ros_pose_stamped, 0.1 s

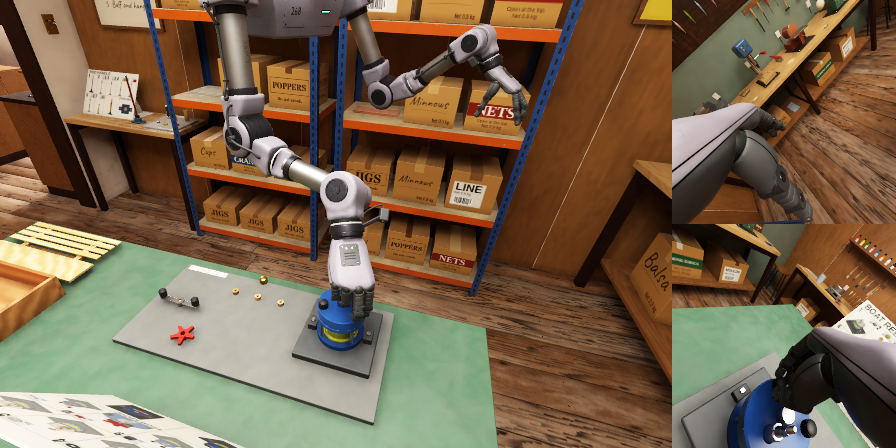R 481 -387 130, 3 -2 -100, 68 -73 4, 11, tips 14 34 124, 22 60 125, 5 59 125, -12 42 56, -28 40 51. L 530 326 354, 0 0 -100, -100 0 0, 96, tips 15 12 123, 26 -105 124, 5 -106 125, -16 -106 122, -40 -102 103. Base. Camera 679 -793 612, -45 71 -55, 83 55 4
right_pose: {position: {x: 0.4811, y: -0.3865, z: 0.1305}, orientation: {x: 0.931, y: 0.366, z: 0.010, w: 0.017}}
right_gripper: {position: 0.0108}
right_thumb: {thumb_x: 0.0139, thumb_y: 0.0336, thumb_z: 0.1237}
right_index: {index_x: 0.0216, index_y: 0.0598, index_z: 0.1253}
right_middle: {middle_x: 0.0050, middle_y: 0.0591, middle_z: 0.1246}
right_ring: {ring_x: -0.0117, ring_y: 0.0424, ring_z: 0.0560}
right_little: {little_x: -0.0277, little_y: 0.0400, little_z: 0.0508}
left_pose: {position: {x: 0.5300, y: 0.3255, z: 0.3537}, orientation: {x: -0.707, y: 0.707, z: 0.000, w: 0.000}}
left_gripper: {position: 0.0960}
left_thumb: {thumb_x: 0.0150, thumb_y: 0.0120, thumb_z: 0.1231}
left_index: {index_x: 0.0259, index_y: -0.1054, index_z: 0.1244}
left_middle: {middle_x: 0.0050, middle_y: -0.1062, middle_z: 0.1253}
left_ring: {ring_x: -0.0161, ring_y: -0.1063, ring_z: 0.1217}
left_little: {little_x: -0.0397, little_y: -0.1020, little_z: 0.1032}
base: {forward: 0.0000, left: 0.0000, turn_left: 0.000}

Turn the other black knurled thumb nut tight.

right_pose: {position: {x: 0.4828, y: -0.3866, z: 0.1315}, orientation: {x: 0.991, y: 0.130, z: 0.003, w: 0.022}}
right_gripper: {position: 0.0000}
right_thumb: {thumb_x: 0.0174, thumb_y: 0.0493, thumb_z: 0.1186}
right_index: {index_x: 0.0206, index_y: 0.0524, index_z: 0.1229}
right_middle: {middle_x: 0.0050, middle_y: 0.0531, middle_z: 0.1221}
right_ring: {ring_x: -0.0116, ring_y: 0.0425, ring_z: 0.0559}
right_little: {little_x: -0.0273, little_y: 0.0393, little_z: 0.0512}
left_pose: {position: {x: 0.5306, y: 0.3257, z: 0.3542}, orientation: {x: -0.707, y: 0.707, z: -0.001, w: 0.000}}
base: {forward: -0.0001, left: 0.0000, turn_left: 0.000}
